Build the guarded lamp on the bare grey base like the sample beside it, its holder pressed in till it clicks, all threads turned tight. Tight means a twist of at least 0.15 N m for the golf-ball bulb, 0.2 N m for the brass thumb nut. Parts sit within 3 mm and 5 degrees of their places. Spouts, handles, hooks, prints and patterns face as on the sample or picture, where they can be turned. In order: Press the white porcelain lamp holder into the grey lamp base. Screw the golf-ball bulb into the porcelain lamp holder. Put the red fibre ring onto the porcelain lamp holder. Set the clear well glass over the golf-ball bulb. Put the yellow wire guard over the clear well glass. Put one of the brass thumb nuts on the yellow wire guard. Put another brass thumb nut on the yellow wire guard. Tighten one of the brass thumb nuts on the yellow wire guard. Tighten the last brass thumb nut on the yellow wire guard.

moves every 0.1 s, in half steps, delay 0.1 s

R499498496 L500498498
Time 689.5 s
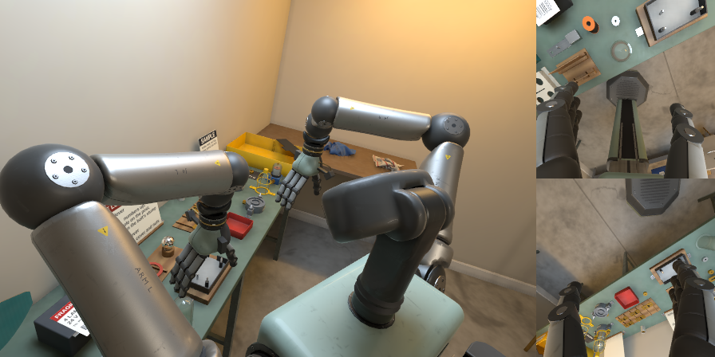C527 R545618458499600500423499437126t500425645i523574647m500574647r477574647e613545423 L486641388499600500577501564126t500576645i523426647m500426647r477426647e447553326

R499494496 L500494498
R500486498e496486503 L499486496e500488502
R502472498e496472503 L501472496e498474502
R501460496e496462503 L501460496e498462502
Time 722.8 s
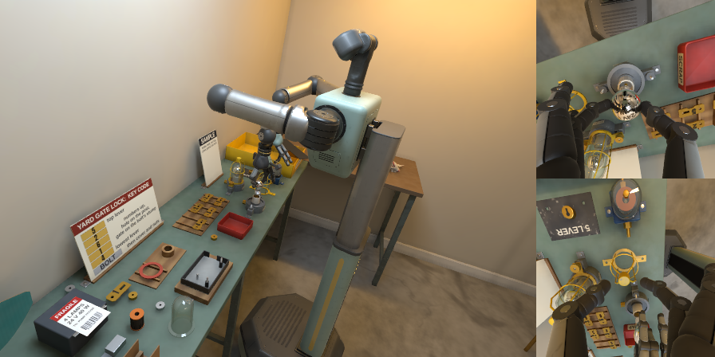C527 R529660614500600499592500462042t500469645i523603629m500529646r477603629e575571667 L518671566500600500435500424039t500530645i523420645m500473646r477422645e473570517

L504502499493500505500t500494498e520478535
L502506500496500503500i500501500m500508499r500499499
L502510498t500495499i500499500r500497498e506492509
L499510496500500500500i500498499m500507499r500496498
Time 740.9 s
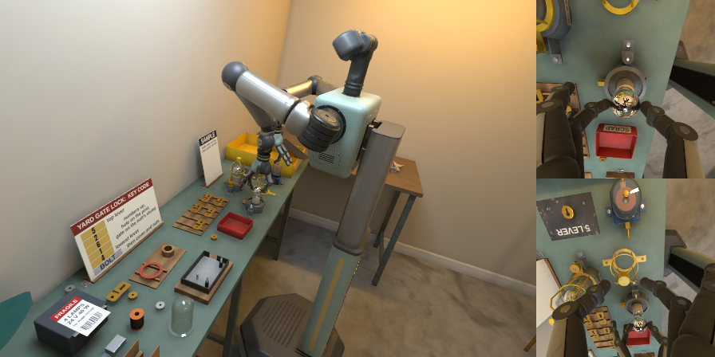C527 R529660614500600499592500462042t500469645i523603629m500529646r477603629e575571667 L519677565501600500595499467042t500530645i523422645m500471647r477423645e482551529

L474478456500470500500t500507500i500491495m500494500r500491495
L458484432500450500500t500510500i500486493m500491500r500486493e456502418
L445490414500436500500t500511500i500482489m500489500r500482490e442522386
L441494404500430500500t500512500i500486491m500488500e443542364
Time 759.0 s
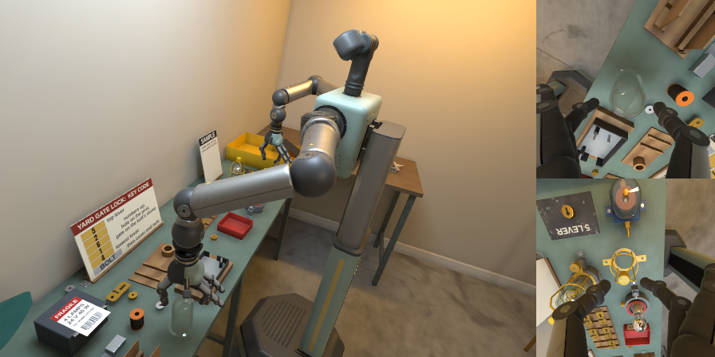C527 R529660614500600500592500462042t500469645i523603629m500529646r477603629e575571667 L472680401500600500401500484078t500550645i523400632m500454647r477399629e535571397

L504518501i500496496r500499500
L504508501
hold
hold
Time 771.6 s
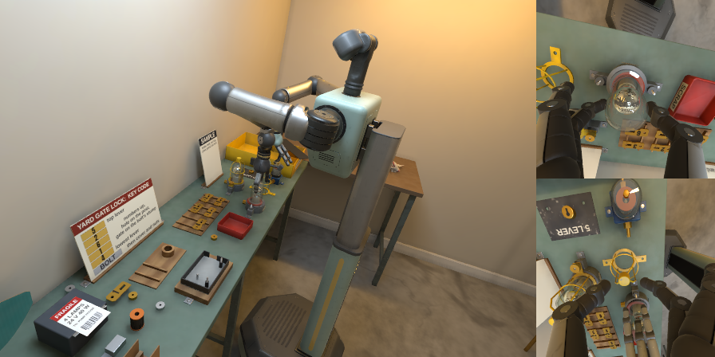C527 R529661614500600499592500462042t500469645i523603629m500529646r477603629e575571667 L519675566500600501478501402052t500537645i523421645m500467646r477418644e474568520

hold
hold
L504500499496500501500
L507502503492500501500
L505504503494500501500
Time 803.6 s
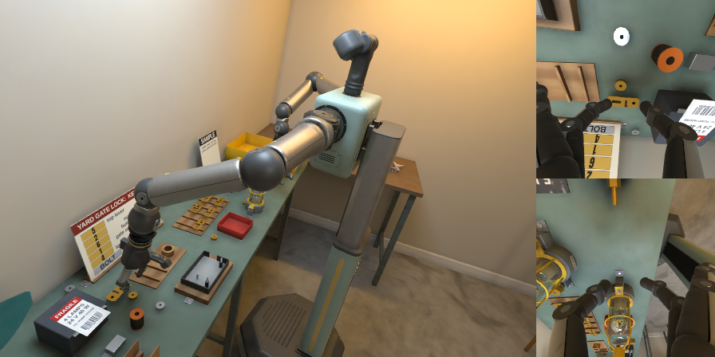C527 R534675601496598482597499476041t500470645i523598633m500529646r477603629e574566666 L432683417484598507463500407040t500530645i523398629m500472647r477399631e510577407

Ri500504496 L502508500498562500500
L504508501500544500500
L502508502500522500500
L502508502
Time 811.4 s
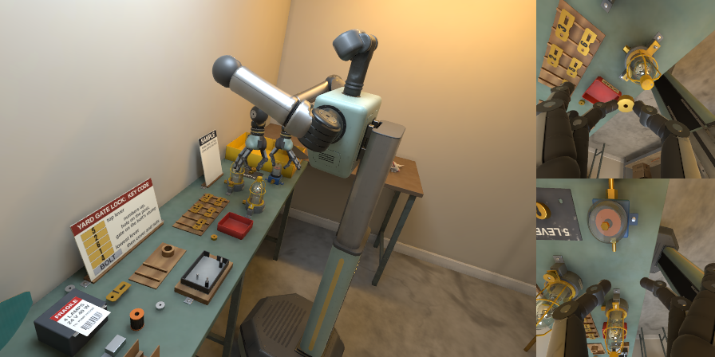C527 R544670622496599483597500477041t500470645i523603629m500529646r477603629e601567673 L511650562504598483597500523018t500519644i523421645m500483646r477421645e477546517

L549548577502556500500
L541564566502540500500
L531580550502522502500
L520588533
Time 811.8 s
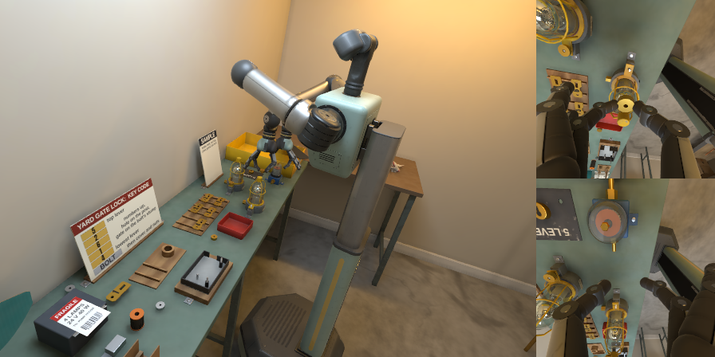C527 R544670622496599483597500477041t500470645i523603629m500529646r477603629e600567673 L522661580497598482598499480018t500519644i523421645m500483646r477421645e490552539

L511578516
L504562501
L497540484
L493520473
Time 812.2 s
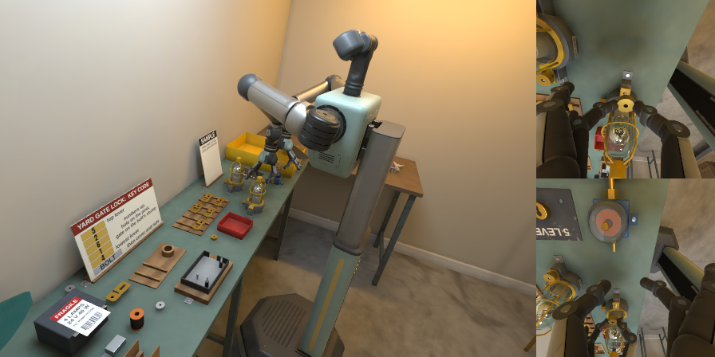C527 R544670622496599483597500477041t500470645i523603629m500529646r477603629e600567673 L525678585496598483597500477018t500519644i523421645m500483646r477421645e495564548

L491508473500500500500
L494502479e486508488
L498498486
hold
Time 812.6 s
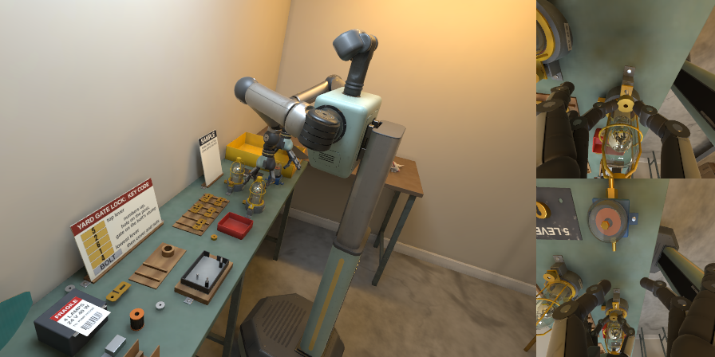C527 R544670622496599483597500477041t500470645i523603629m500529646r477603629e600567673 L523681581496598483597500477018t500519644i523421645m500483646r477421645e492566545

hold
hold
hold
L499500496
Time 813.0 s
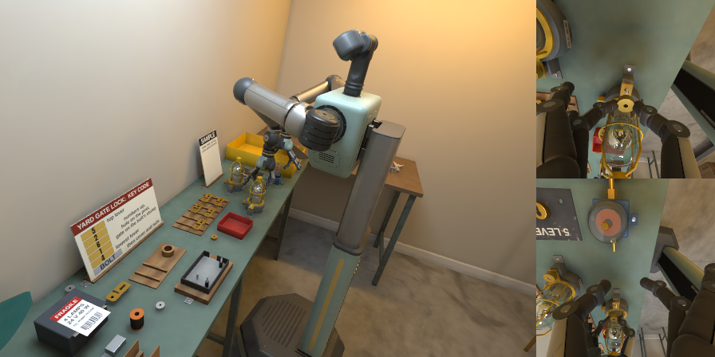C527 R544670622496598483597500477041t500470645i523603629m500529646r477603629e600567673 L523681580496598483597500477018t500519644i523421645m500483646r477421645e492566545

R499496496 L499500494
L499500494
R499498496
hold
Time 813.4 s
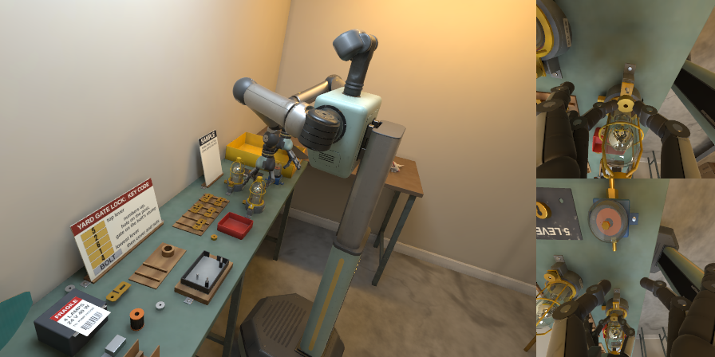C527 R543670622496599483597500477041t500470645i523603629m500529646r477603629e600567673 L523681580496598483597500477018t500519644i523421645m500483646r477421645e491566544

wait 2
L503500495
L505502495
L505506495
L504508497
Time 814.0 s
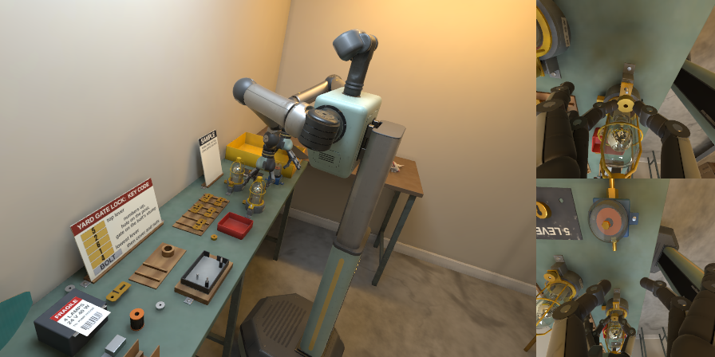C527 R543670622496599483597500477041t500470645i523603629m500529646r477603629e600567673 L523682580496598483597500477018t500519644i523421645m500483646r477421645e491567545

L502508498
L499508496
L499508496
L501508496
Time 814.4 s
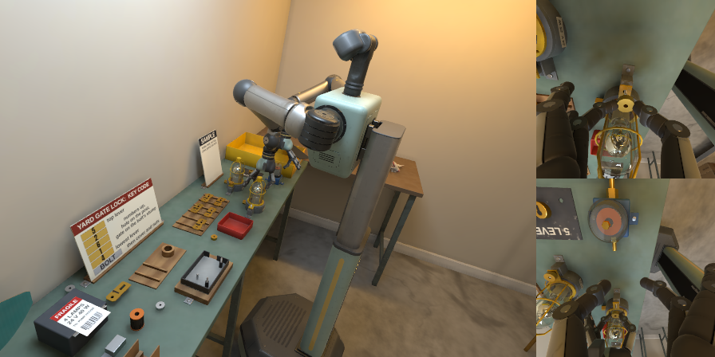C527 R543670622496598483597500477041t500470645i523603629m500529646r477603629e600567673 L524684580496598483597500477018t500519644i523421645m500483646r477421645e492568545

L502510498
L502510498
L502508498
L500508498
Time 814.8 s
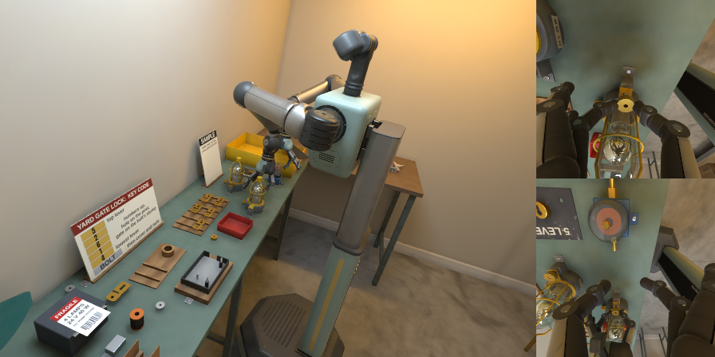C527 R543670622496599483597500477041t500470645i523603629m500529646r477603629e600567673 L524686580496598483597500477018t500519644i523421645m500483646r477421645e492570546

L499508496
L499508496
L500510498
L502510498
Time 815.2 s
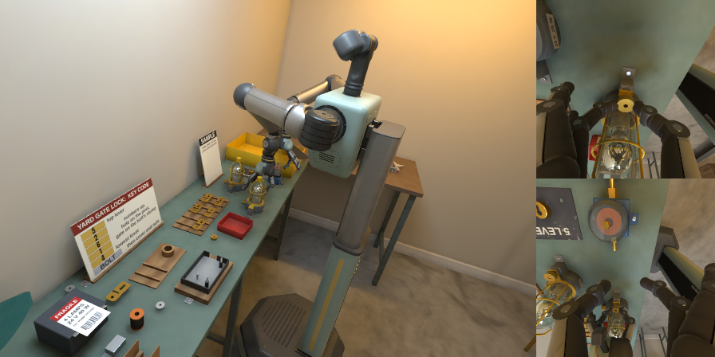C527 R543670622496599483597500477041t500470645i523603629m500529646r477603629e600567673 L524689579496598483597500477018t500519644i523421645m500483646r477421645e492571546

L502498498
hold
hold
hold
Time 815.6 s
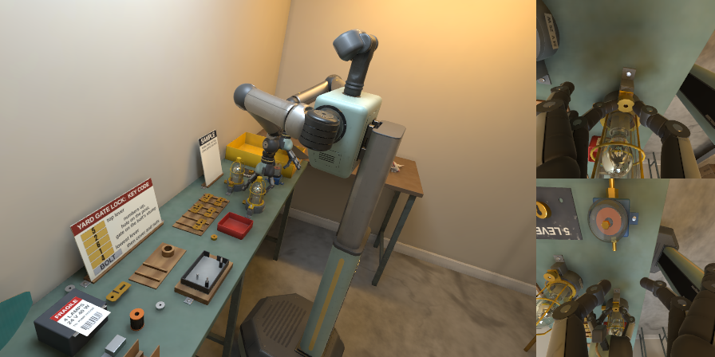C527 R543670622496599483597500477041t500470645i523603629m500529646r477603629e600567673 L524689579496598483597500477018t500519644i523421645m500483646r477421645e492572546

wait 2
L502496498t500488496i500501500m500519492r500501500
Lt500495498m500509497
L502494498t500501500i500499500m500501500r500499500
L502492498i500499500m500499500r500499500
L502490498
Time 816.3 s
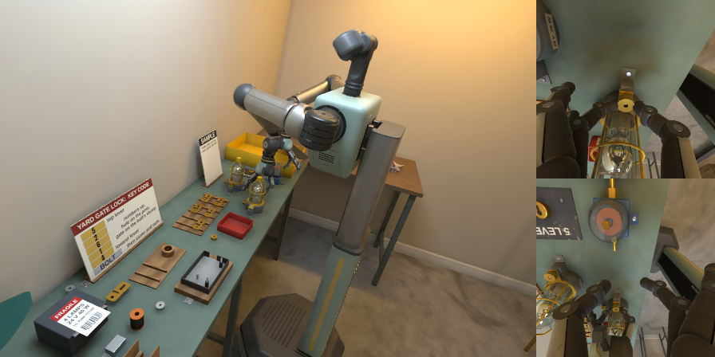C527 R543670622496598483597500477041t500470645i523603629m500529646r477603629e600567673 L524689579496598483597500477020t500520644i523422645m500482646r477422645e492571546

L500484498t500501500m500500499
L500470498t500502500m500499500
L500454498t500506500i500493497m500494500r500494496
L501438496t500508500i500486492m500492500r500487492
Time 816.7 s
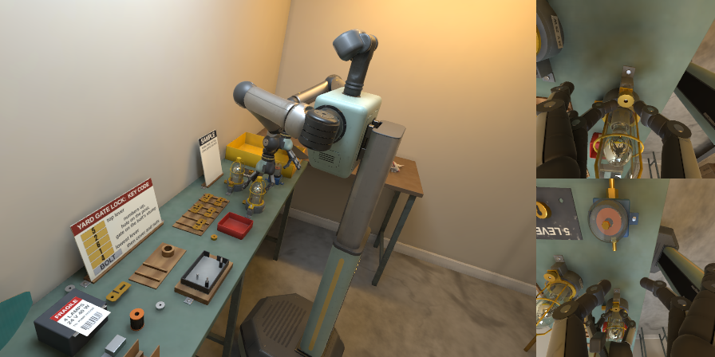C527 R543670622496598483597500477041t500470645i523603629m500529646r477603629e600567673 L524685580496598483597500477022t500521644i523421645m500481646r477421645e492569545

L501426496i500483489m500493500r500486492
L502418498i500485489r500484489
L502416498i500489492r500489492
L501418494t500502500i500493494r500492493
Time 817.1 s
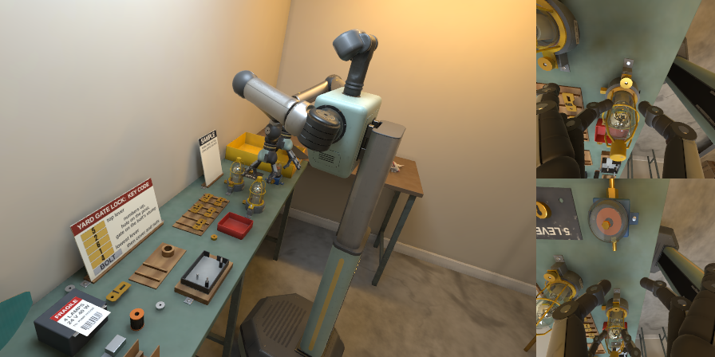C527 R543670622496598483597500477041t500470645i523603629m500529646r477603629e600567673 L524670580496598483597500477037t500528644i523405635m500473646r477406636e490558542

L496420488500496498500r500495496
L488426474500484498500i500499499e491438461
L479440457500468500500i500496496e483442448
L470466440500450500500i500496496e461476434
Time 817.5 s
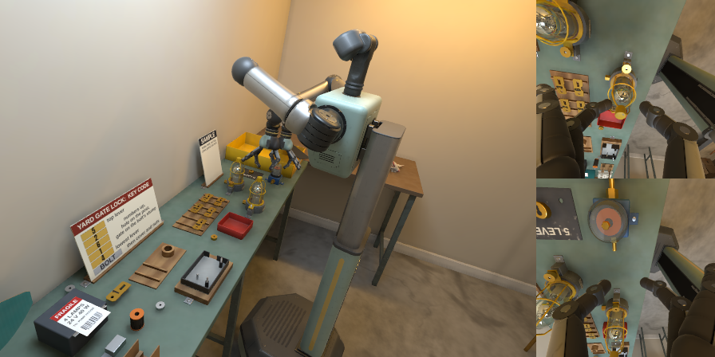C527 R543670622496598483597500477041t500470645i523603629m500529646r477603629e600567673 L522653577497599483598500482039t500530644i523401632m500473646r477397629e489546535

L464494429500434498500i500496496
L462516427500428498500i500498498
L462528427498428500500
L464532429498428500500
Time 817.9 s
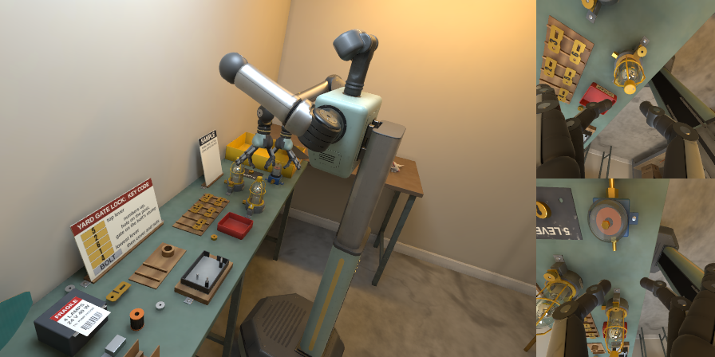C527 R543670622496599483597500477041t500470645i523603629m500529646r477603629e600567673 L515650563505599484596499528039t500530644i523401632m500473646r477397629e478545518

L466530431500428500500
L466530429500428500500
L464532427500428500500e477530400
L464532427500428500500i500497498
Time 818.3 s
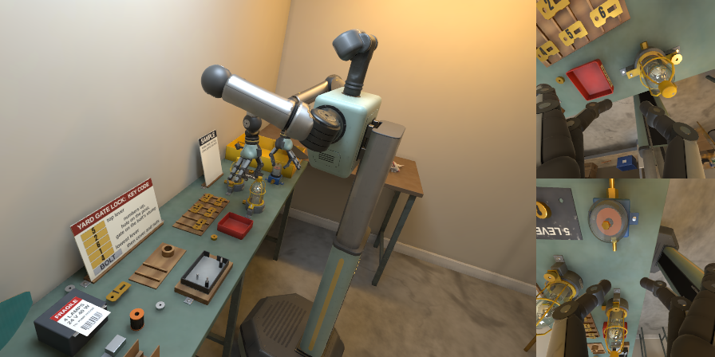C527 R543670622496598483597500477041t500470645i523603629m500529646r477603629e600567673 L507657549513599489567500574039t500530644i523401633m500473646r477397629e469554497

L464530429500428500500e489542388
L464532429500428500500i500496496e499548387
L464532427498428502500
L466530429498428502500
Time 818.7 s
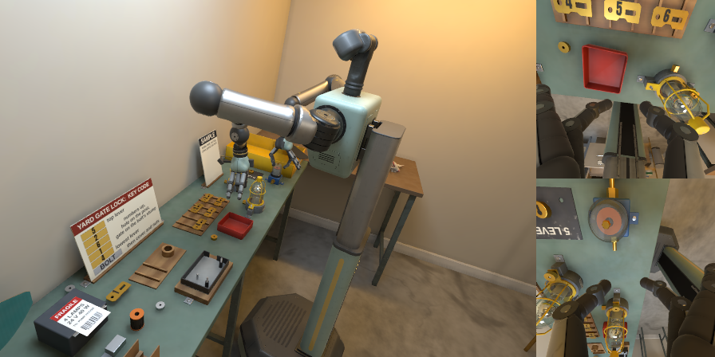C527 R543670622496599483597500477041t500470645i523603629m500529646r477603629e600567673 L499664534517598498518499598039t500530644i523399631m500473646r477397629e467562472

L466530431500428500500i500499499
L466532429500428500500
L466532431500428502500
L466534431500428502500e546522409
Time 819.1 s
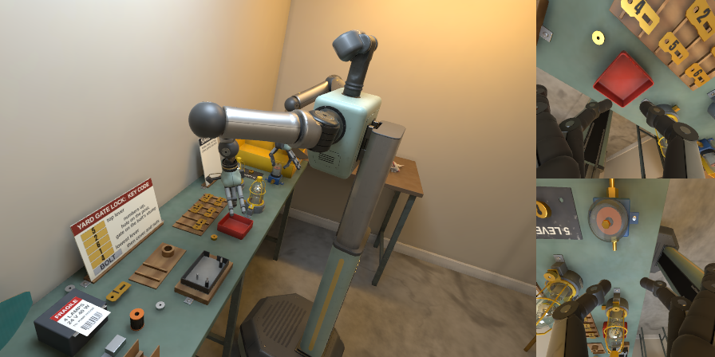C527 R543670622496599483597500477041t500470645i523603629m500529646r477603629e601567673 L492671519516599506464500593039t500530644i523397629m500473646r477397629e473569448

L468536432500428500500e548520421
L469540436500428500500e546520434
L474546443500432500500e543524444
L481548457500444502500e531522464
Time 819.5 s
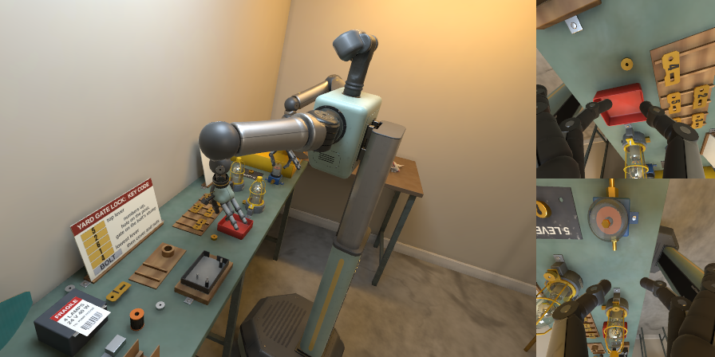C527 R543670622496599483597500477041t500470645i523603629m500529646r477603629e600567673 L484680504510598514420500560039t500530644i523397629m500473646r477397629e484574429

L489546469498460502500e515520483
L493538483500478500500e504514497
L497526494500494500500
L500510500
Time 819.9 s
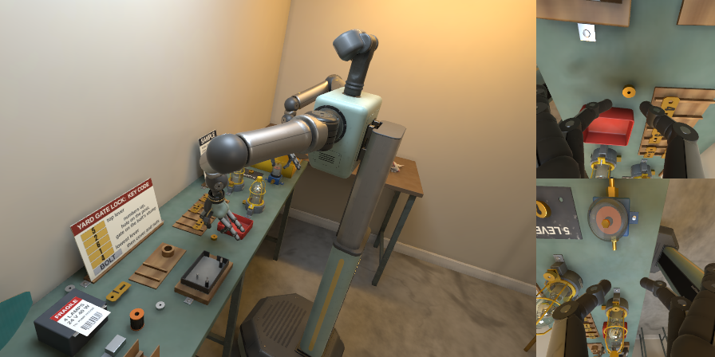C527 R543670622496599483597500477041t500470645i523603629m500529646r477603629e600567673 L481690497505599516405500531039t500530644i523397629m500473646r477397629e488578424

L504502499
hold
hold
hold
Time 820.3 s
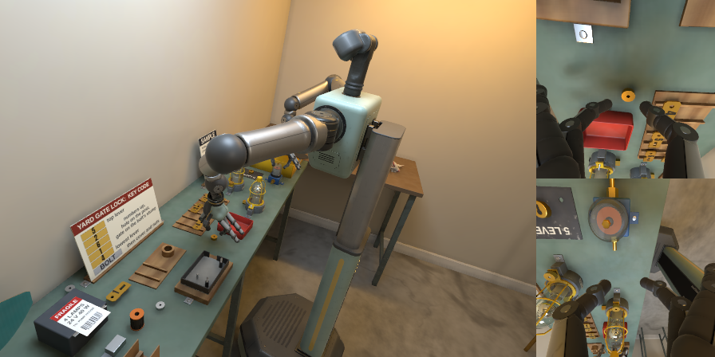C527 R543670622496599483597500477041t500470645i523603629m500529646r477603629e600567673 L480691497505599516405500531039t500530644i523397629m500473646r477397629e488579424

hold
L502498502
L503498504
hold
hold
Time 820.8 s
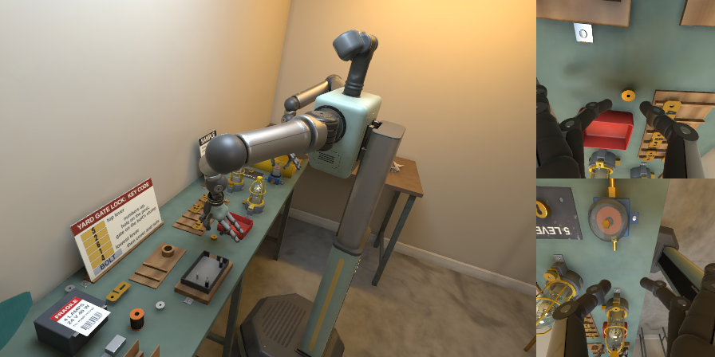C527 R543670622496599483597500477041t500470645i523603629m500529646r477603629e600567673 L481691497505599516405500531039t500530644i523397629m500473646r477397629e488579425

L502498500
hold
L501502506
L500508514
L498516514
L499524508
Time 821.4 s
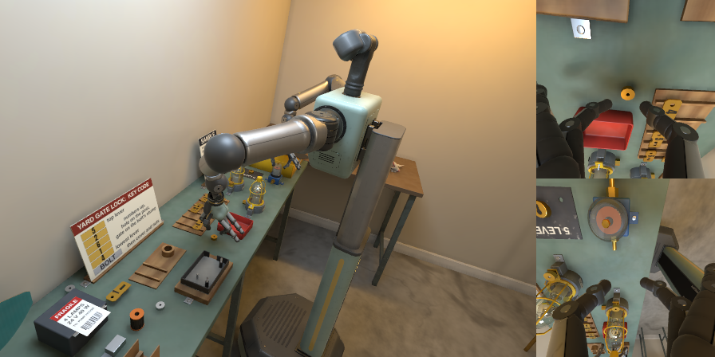C527 R543670622496599483597500477041t500470645i523603629m500529646r477603629e600567673 L480692499505599516405500532039t500530644i523397629m500473646r477397629e486579426

L502528502e497520505
L502530498502500502500
L503526495
L502516498
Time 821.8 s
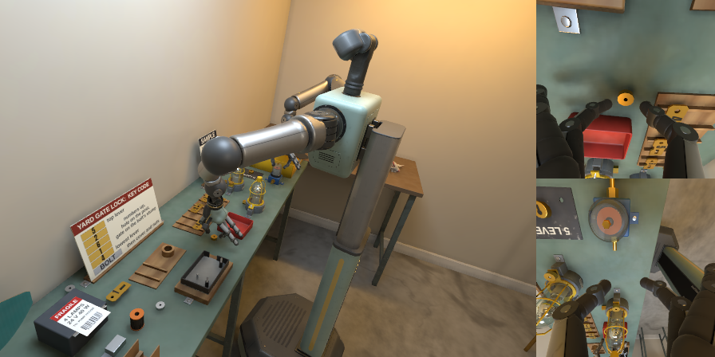C527 R543670622496599483597500477041t500470645i523603629m500529646r477603629e600567673 L480698500505598517405500531039t500530644i523397629m500473646r477397629e485583428

L502508500
hold
hold
hold
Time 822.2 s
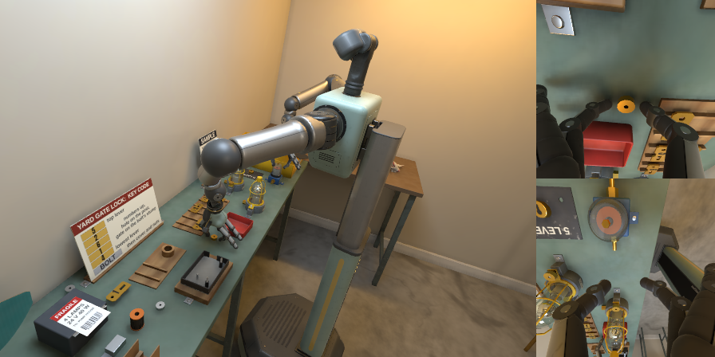C527 R543670622496599483597500477041t500470645i523603629m500529646r477603629e600567673 L480701500505598517405499531039t500530644i523397629m500473646r477397629e485584429

Lt500497500m500502500
Lt500494500m500506500
Lt500491500m500509500
Lt500489500m500511500
Lt500499500m500501500
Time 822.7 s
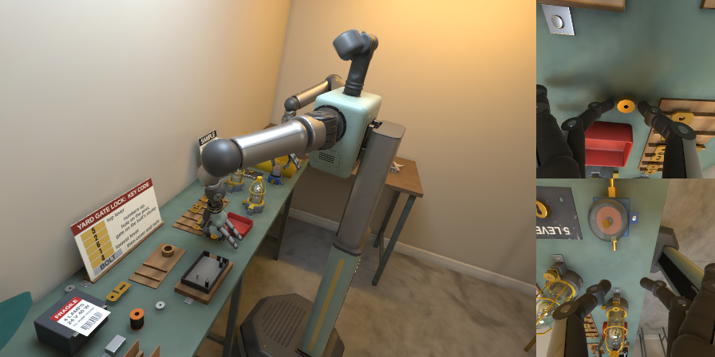C527 R543670622496599483597500477041t500470645i523603629m500529646r477603629e600567673 L480701500505598517405499531030t500525644i523397629m500478646r477397629e485584429

Lt500494498i500503503m500509497r500502501
Lt500490496i500505505m500516493r500505504
Lt500486495i500506505m500521491r500506505
R499500492 L502494500i500506505m500519492r500506505
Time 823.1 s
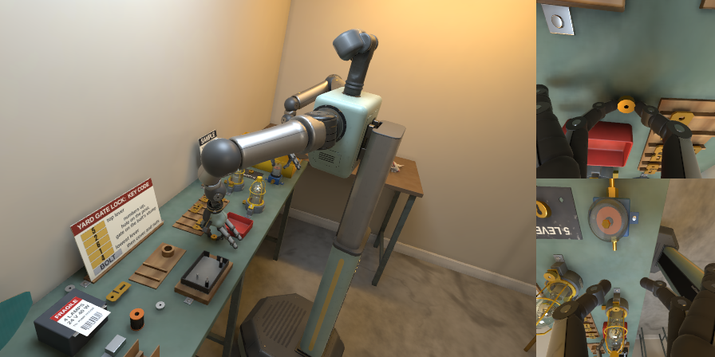C527 R543670622496599483597500477041t500470645i523603629m500529646r477603629e600567673 L480701500505598517405499531020t500521644i523399631m500483645r477400631e485584429

R492504477 L502488500i500506505r500506505
R483508458 L504476501t500487496i500506505r500507505
R472510442 L507458505i500507505r500507505
R465514427 L513444518r500507504
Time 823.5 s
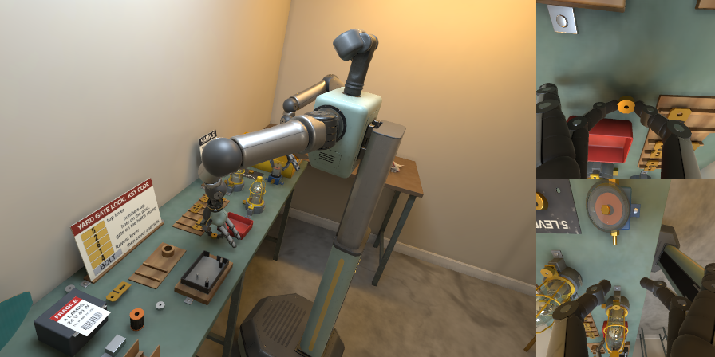C527 R541671617496599483597500477041t500470645i523603629m500529646r477603629e594567672 L480698500505598517405499531019t500520644i523406636m500483645r477407637e485583428

R460516415 L527438538500502500500t500487495r500506504
R457518410e392514461 L542446556498504498500i500503502r500505503
R457518410500500502500 L550460569498506498500i500503502r500505503
R462518417 L555474576500506500500r500503501e452500575
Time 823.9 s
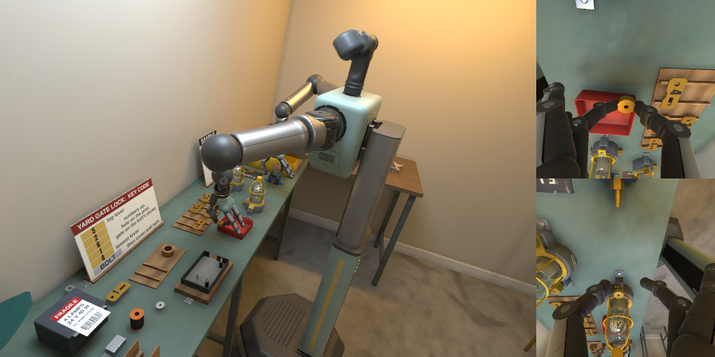C527 R532675599496599483597500477041t500470645i523603629m500529646r477603629e572570665 L486686508505598517406499533019t500520644i523411640m500483645r477414642e483580431

R465516427 L560482579500504500500e450506591
R474510443e442510459 L560486579500506500500r500502501e452504599
R483506460 L560486579500506500500r500504502
R492502479 L560488579500506500500
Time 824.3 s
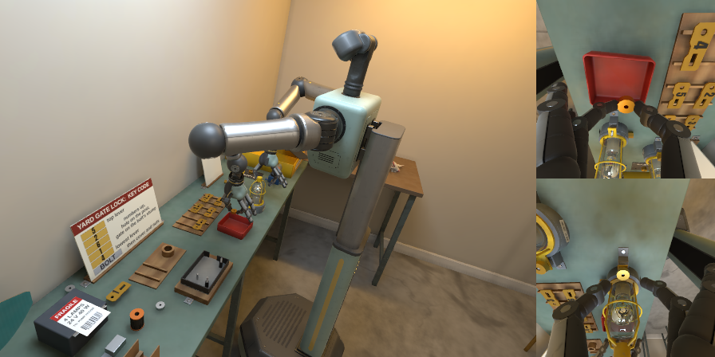C527 R524678583496599484597500477041t500470645i523603629m500529646r477603629e555574654 L497682524506599516407499537019t500520644i523414642m500483645r477418643e472581449

R499500492 L560490577500506500500
L552490568500504500500
R504500501 L541490554500504500500e489498581
L529496540
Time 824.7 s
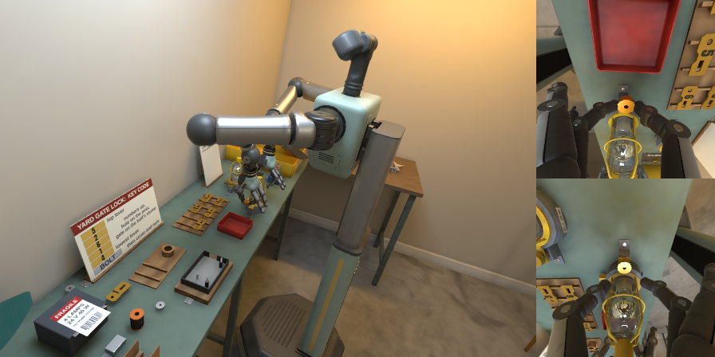C527 R523679580496599484597500477041t500470645i523603629m500529646r477603629e552575652 L509680541506599515409499540019t500520644i523414642m500483645r477421645e466583473

L519506531
L512510526
L508506521
L506502513
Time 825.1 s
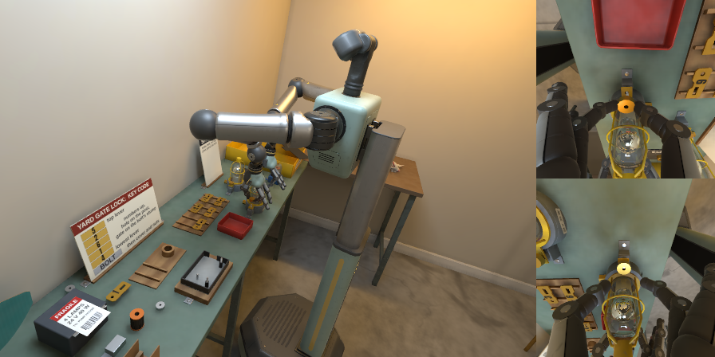C527 R523679580496599483597500477041t500470645i523603629m500529646r477603629e552575652 L513681549506599515409499541019t500520644i523414642m500483645r477421645e466584484

hold
hold
R502498498
hold
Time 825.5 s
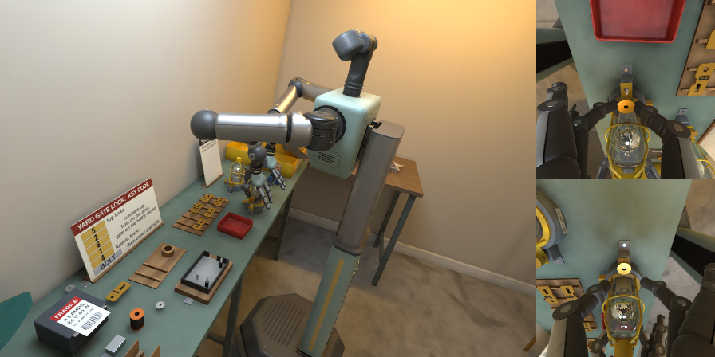C527 R523679580496599483597500477041t500470645i523603629m500529646r477603629e552575652 L514681550507599516409499542019t500520644i523414642m500483645r477421645e466584486

L502498500
hold
R502500502
hold
hold
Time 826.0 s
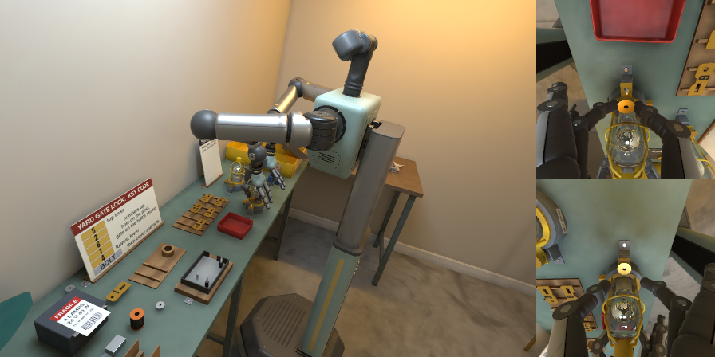C527 R523679580496599483597500477041t500470645i523603629m500529646r477603629e552575652 L514681550507599516409499542019t500520644i523414642m500483645r477421645e466584486

R502498500
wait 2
L502500502
L503504506
L503506504
L502508500
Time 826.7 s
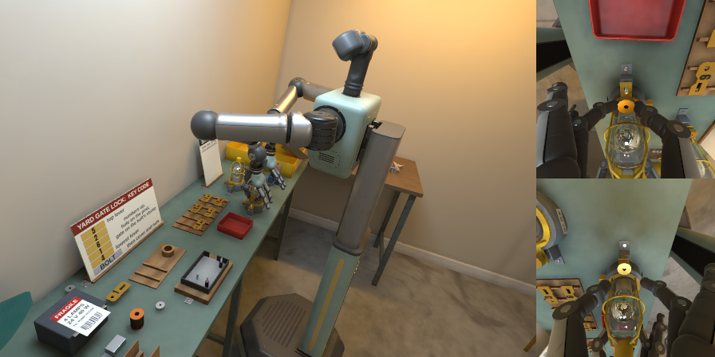C527 R523679580496599483597500477041t500470645i523603629m500529646r477603629e552575652 L514682551507599516409499542019t500520644i523414642m500483645r477421645e466585487

L502510500
L502510500
L502510498
L502510498
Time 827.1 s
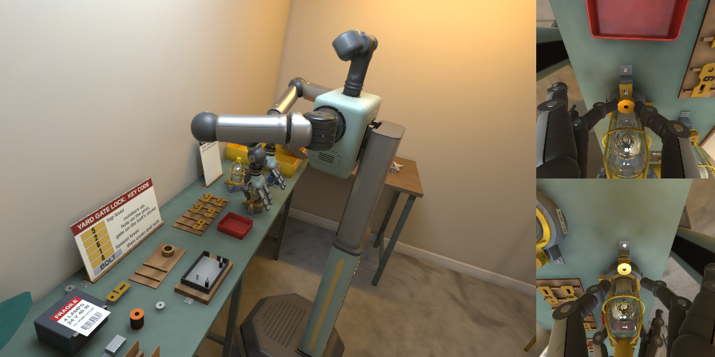C527 R523679580496599483597500477041t500470645i523603629m500529646r477603629e552575652 L514684551507599516409500542019t500520644i523414642m500483645r477421645e466586487

L502510500
L502510500
L502510500
L502510500
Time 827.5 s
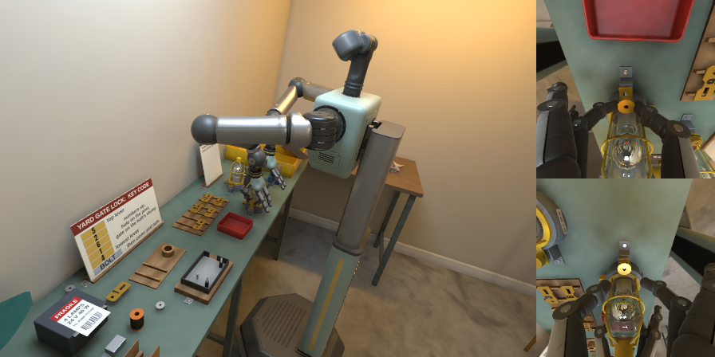C527 R523679580496599483597500477041t500470645i523603629m500529646r477603629e552575652 L514687551507599516409500542019t500520644i523414642m500483645r477421645e467588487

L502510498
L502508498
L502508498
L502510500
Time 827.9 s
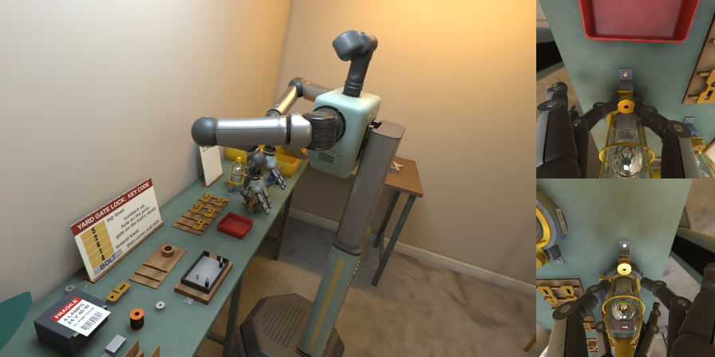C527 R523679580496599483597500477041t500470645i523603629m500529646r477603629e552575652 L514689551507599516409500541019t500520644i523414642m500483645r477421645e467590487

L502498500
L502496498
hold
hold
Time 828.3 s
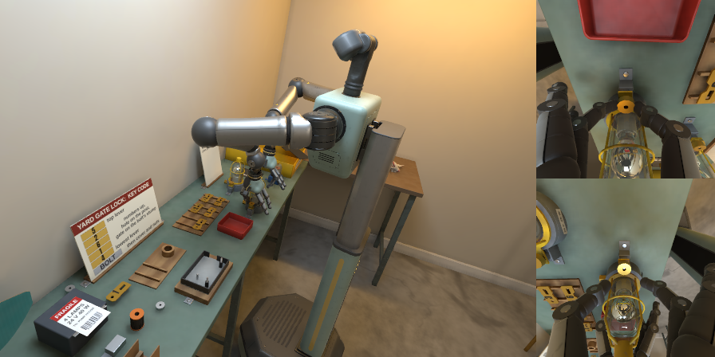C527 R523679580496599483597500477041t500470645i523603629m500529646r477603629e552575652 L514689551507599516409500542019t500519644i523414642m500483645r477421645e467590487

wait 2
R502506500
R502514500
R502522498
R502528498
